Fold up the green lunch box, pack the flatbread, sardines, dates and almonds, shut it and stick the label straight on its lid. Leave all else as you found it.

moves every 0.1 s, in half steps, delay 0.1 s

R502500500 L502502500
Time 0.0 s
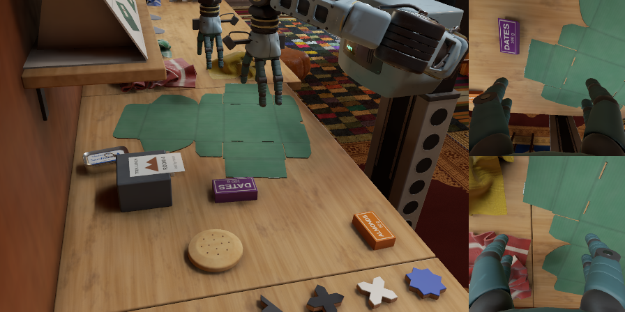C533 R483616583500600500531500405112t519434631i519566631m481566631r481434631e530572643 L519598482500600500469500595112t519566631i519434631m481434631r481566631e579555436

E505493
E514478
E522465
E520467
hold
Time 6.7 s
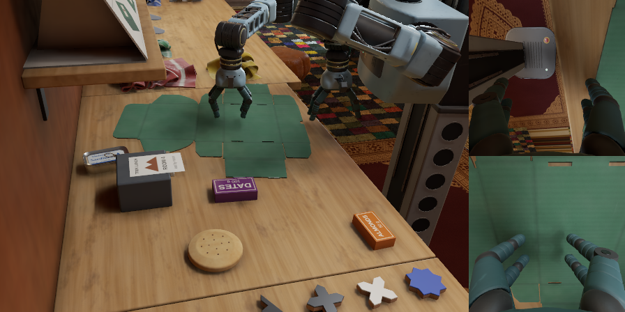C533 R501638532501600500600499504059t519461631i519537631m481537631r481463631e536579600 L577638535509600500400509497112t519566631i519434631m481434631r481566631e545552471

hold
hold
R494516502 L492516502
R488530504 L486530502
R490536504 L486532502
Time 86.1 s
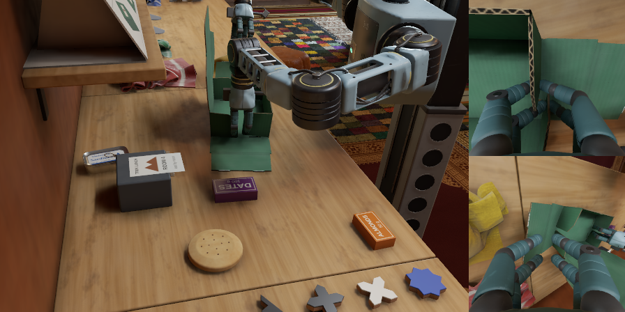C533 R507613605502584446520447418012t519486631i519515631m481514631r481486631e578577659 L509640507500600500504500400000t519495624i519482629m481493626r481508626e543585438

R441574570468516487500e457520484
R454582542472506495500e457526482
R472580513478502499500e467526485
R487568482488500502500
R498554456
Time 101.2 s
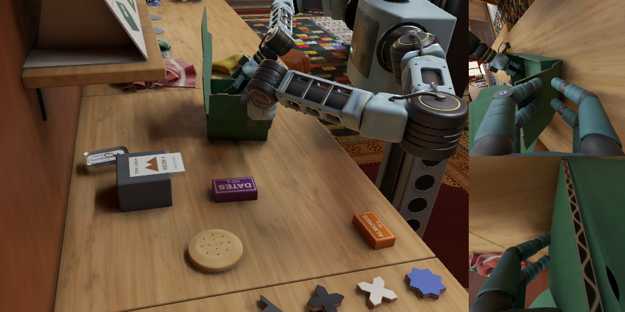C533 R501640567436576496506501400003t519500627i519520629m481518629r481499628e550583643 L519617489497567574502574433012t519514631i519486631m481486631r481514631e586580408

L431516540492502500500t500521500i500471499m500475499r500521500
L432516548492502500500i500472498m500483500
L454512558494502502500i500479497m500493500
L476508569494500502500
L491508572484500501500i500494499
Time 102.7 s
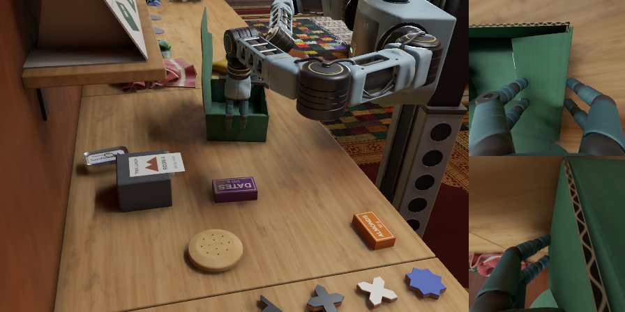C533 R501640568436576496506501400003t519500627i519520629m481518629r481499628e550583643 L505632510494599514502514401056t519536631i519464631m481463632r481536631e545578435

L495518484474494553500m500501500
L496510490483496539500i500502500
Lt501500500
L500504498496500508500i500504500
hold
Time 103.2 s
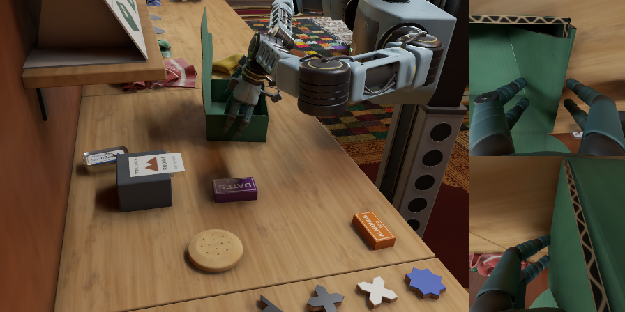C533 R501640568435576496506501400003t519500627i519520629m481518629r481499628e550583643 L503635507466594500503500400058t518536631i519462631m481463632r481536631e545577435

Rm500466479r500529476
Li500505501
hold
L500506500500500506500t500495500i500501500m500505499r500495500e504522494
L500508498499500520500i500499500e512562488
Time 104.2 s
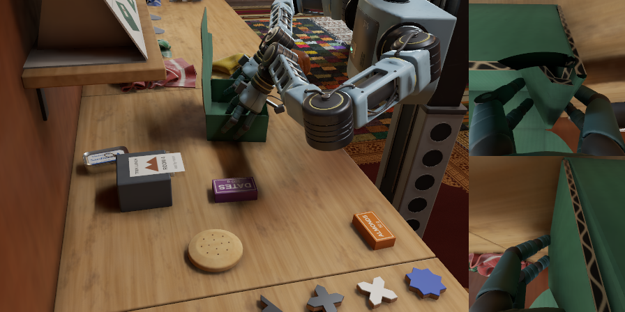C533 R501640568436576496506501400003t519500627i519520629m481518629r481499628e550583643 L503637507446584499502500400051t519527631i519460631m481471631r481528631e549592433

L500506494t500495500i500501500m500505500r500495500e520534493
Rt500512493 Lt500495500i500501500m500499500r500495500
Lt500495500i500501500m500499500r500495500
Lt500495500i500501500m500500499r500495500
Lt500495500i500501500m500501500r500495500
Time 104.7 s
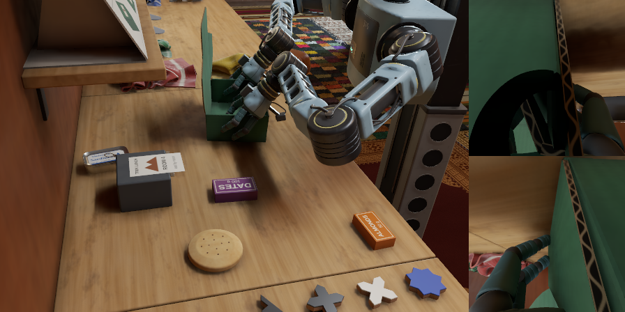C533 R501640568436576496506501400003t519500628i519520629m481518629r481499628e550583643 L502637506436577499501500400045t519520631i519459631m481471631r481521631e553600432

Lt500495500i500501500m500501500r500495500
Lt500495500r500495500
Lt500495500r500495500
Lt500495500r500495500
Lt499500500r500495500
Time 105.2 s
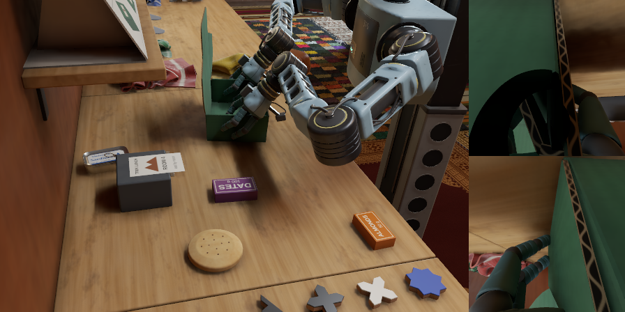C533 R501640568436576496506501400003t519500628i519520629m481518629r481499628e550583643 L502637506436577499502500400039t519513631i519458631m481471631r481515631e553600432

Li500501500r500495500
Lt500493497i500510500m500509498r500493497
Lt500483492i500526496m500524492r500479489
Lt500475487i500541490m500537484r500467478
R500504500 L502500502t500476486i500537488m500536482r500466476
Li500528491m500532484
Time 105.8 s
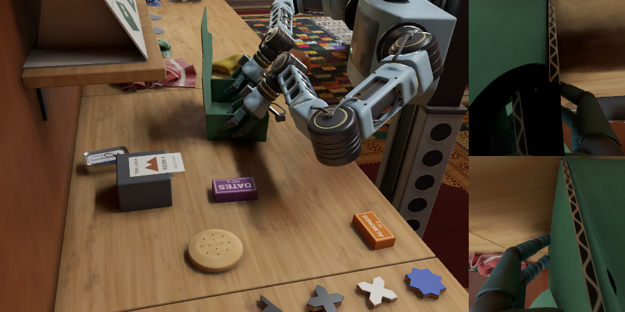C533 R501640568436576497506501400003t519500628i519519629m481518629r481499628e550583643 L502638505436577499502500400022t518508629i519471630m481478629r481508629e553600432

Li500523492m500530485r500469478
Lt500484491i500515494m500524489r500474482
hold
Lt500486492i500512495m500520491r500478485
L502506506t500490495i500504499m500513495r500484491
L502512506t500493497i500499500m500508497r500489494
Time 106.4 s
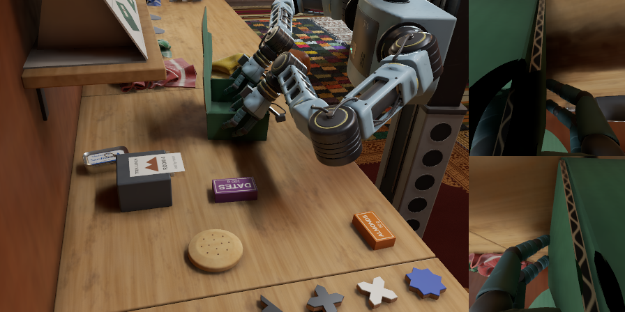C533 R501640568436576496506501400003t519500628i519519629m481518629r481499628e550583644 L502638505436577498502499400004t519504628i519484627m481485628r481504628e553600431

L502516506t500495498i500496501m500505499r500492496
L504516506t500497499i500494501m500502499r500494497
L502516506t500498499i500494501m500501500r500496498
Lt500498500i500493502m500501500
Ri500478490r500530474 L502510504t500498500i500494502m500499501r500496499
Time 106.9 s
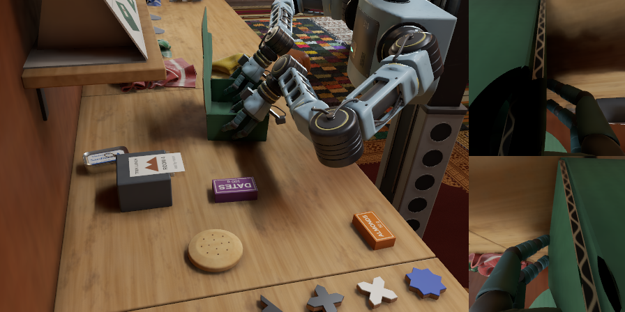C533 R501640568436576497506501400003t519500628i519519629m481518629r481499628e550583643 L502639505436577499502500400011t518505628i519478629m481483628r481506628e554600431

Lt500498500r500496499
Li500496501r500497499
L500508504500500502500t500494499i500502499m500503499r500493498
Li500502499m500505499
hold
Rt500507497i500489496m500481492r500517489 Lt500498499i500500501m500502499r500497499
Rt500501500i500501500m500501500r500501500 Lt500501500i500498501m500499500r500501500
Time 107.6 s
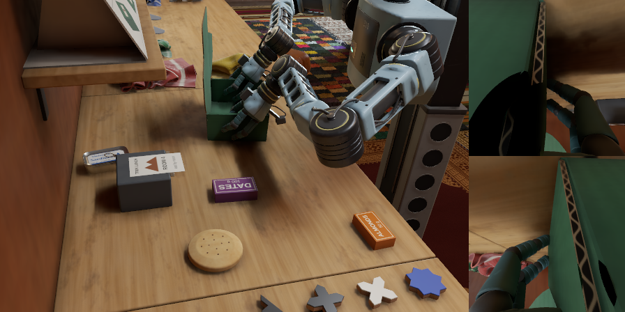C533 R501640568436576497506501400003t519500628i519519629m481518629r481499628e550583643 L502639505436577499502500400014t518505630i519475630m481483629r481506629e554600431

Rt500498500i500502500m500502500r500498500 Lt500503500i500496501m500497500r500503500
Rt500496500i500504500m500504500r500496500 Lt500504499i500494500m500495500r500504499
Rt500482501i500511501m500511501r500484501 Lt500517500i500489500m500489501r500515500
Rt500477501i500515501m500516501r500476501 Lt500521500i500492500r500519501
Rt500480502i500511502m500511502r500479502 Lt500515501i500497501m500495502r500515502
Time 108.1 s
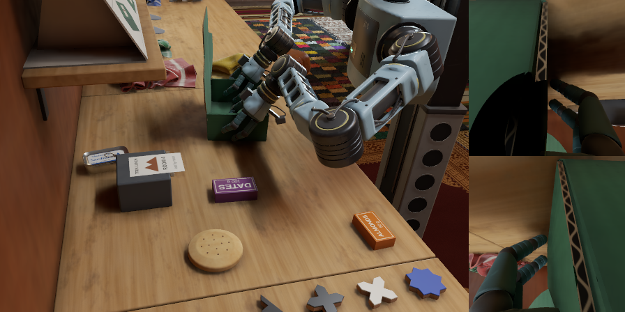C533 R501640568436577496507501400021t519488629i519526629m481525629r481489629e550583643 L502639505437577500501500400033t518516630i519467631m481476630r481515629e554600431

Rt500490501i500504501m500503501r500488501 Li500503500m500499501
Ri500497501m500496501r500496501 Li500507501
Ri500493500m500494500 Li500508500
hold
Ri500496500m500497500
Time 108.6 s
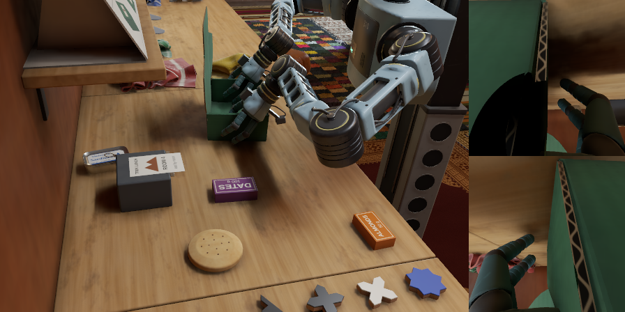C533 R501640568436577496507500400039t519474631i519530631m481529631r481473631e550583643 L502639505437577500501501400040t518527631i519471631m481473631r481526631e554600431

hold
hold
R506486496500502498500 L506488502498498500500
R516456495500506494500 L518452505498498494500
R524426491501508484500 L526418509499498482500
R530406487501508472500 L530396513499498468500
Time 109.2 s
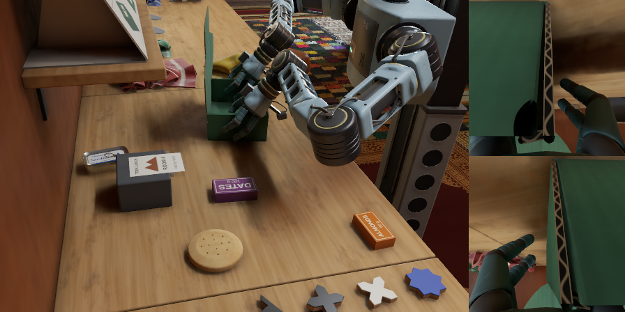C533 R502636567438578497505500400037t519474631i519527631m481526631r481473631e550582643 L504635506439579499502500400038t518527631i519473631m481473631r481526631e553600431

R531402485501506460500e479442479 L526398501498504456500e467472525
R527404483502504452500e477440473 L519414477494514450500e478448509
R523422485502500456500 L510442440490528456500
R516450487 L499474406485538467500
R510478492499500486500 L492498382485546477500
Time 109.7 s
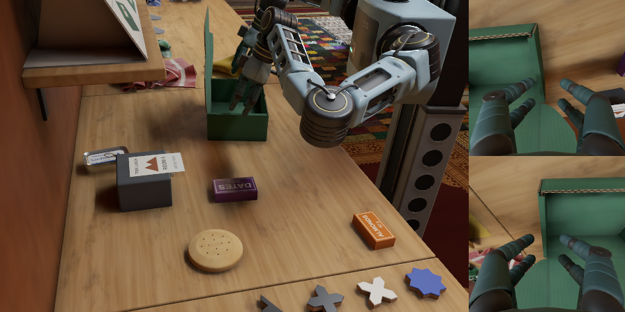C533 R508617564462593500502500400037t519474631i519527631m481526631r481473631e546571639 L508618501466594499491496400038t518527631i519473631m481473631r481526631e548591433

L487512369485550485500
L485516367484552487500
R500502500500500500500 L485518367486552488500
L485516367486554488500
L485516367486554490500
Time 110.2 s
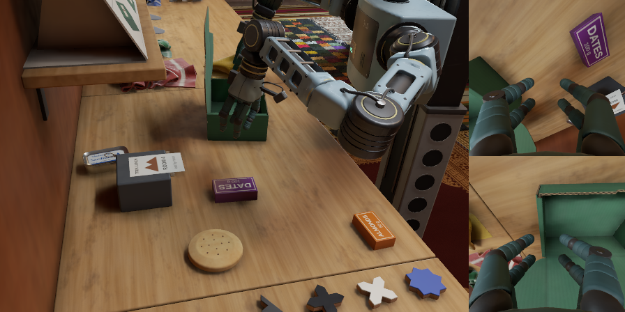C533 R508615564466594499502500400037t519474631i519527631m481526631r481473631e545569638 L505620473477597500455490412038t518527631i519473631m481473631r481526631e564587418

L487518367488554490500
L485518367488554490500
L485518365490554488500
L485518367490554488500
L485518367490554490500
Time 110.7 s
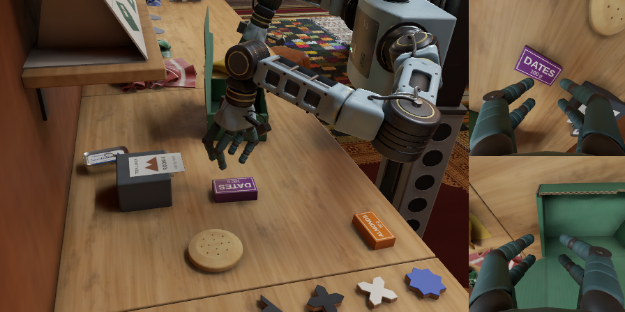C533 R508615564466594499502500400037t519474631i519527631m481526631r481473631e545570638 L501623444486599501422490438038t518527631i519473631m481473631r481526631e576583411

L487518367492554490500
L487516367492554490500
L485518367494554490500
L485518369494554490500
L485518369496554488500
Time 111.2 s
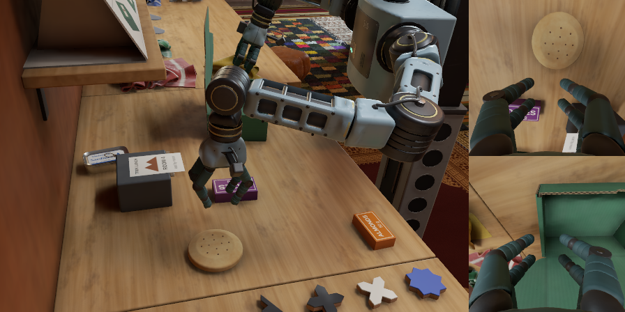C533 R508615564466594499502500400037t519474631i519527631m481526631r481473631e545570638 L498627415495600501404495474038t518527631i519473631m481473631r481526631e577583411

L488514393496546490500
L492510438
L497504476
hold
hold
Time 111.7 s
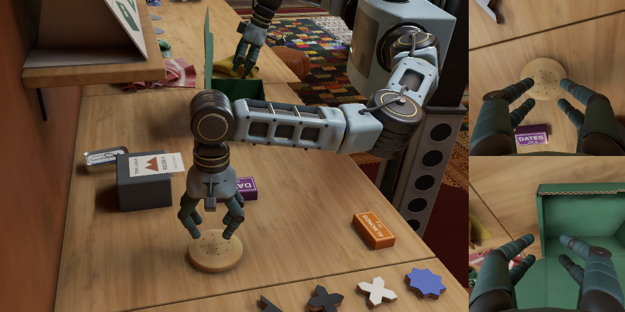C533 R508615564466594499502500400037t519474631i519527631m481526631r481473631e545569638 L496629398500600501400500497038t518527631i519473631m481473631r481526631e570584414

hold
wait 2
R502500502
R502500504 L502500502
hold
hold
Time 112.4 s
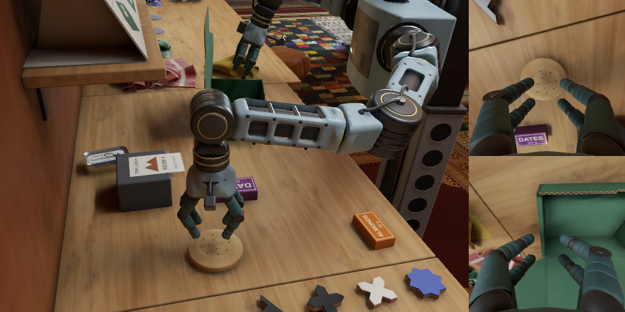C533 R508615564466594499502500400037t519474631i519527631m481526631r481473631e545569638 L496629398500600500400500497038t518527631i519473631m481473631r481526631e570584414

hold
Lt500506500i500494500m500494500r500507500
Lt500518500i500482500m500482500r500519500
Lt500529500i500471500m500471500r500530500
Lt501534499i500464499m500464499r500536499
Lm500474499r500526499
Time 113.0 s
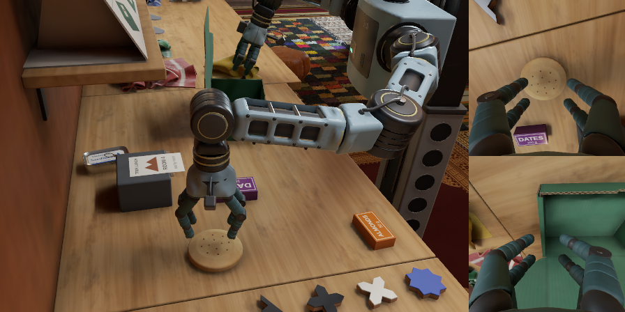C533 R508615564466594499502500400037t519474631i519527631m481526631r481473631e545569639 L496629398500600500400500497068t518543632i519459632m481459632r481541632e570583414

Lm500484498r500516498
hold
Lt500501500
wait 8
L504504502
L508524502
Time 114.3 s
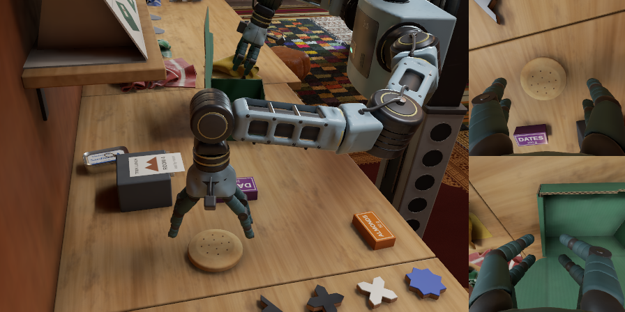C533 R508615564466594499502500400037t519474631i519527631m481526631r481473631e545569639 L496629398500600500400500497112t519567630i519432630m481433630r481568630e570583414

L510544504
L510558504
L508558504
L506554502
L504548502
